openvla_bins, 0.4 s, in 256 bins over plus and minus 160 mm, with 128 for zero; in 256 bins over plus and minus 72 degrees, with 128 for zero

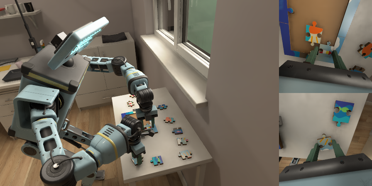R -13 309 869, 10 84 53, 52 42 -75, 43. L 47 188 1036, 9 84 53, 98 -18 12, 48. Base. Camera 743, -9 -84 -54

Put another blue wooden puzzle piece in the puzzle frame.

127 121 125 128 127 127 82 126 122 126 128 128 128 110 128 128 128
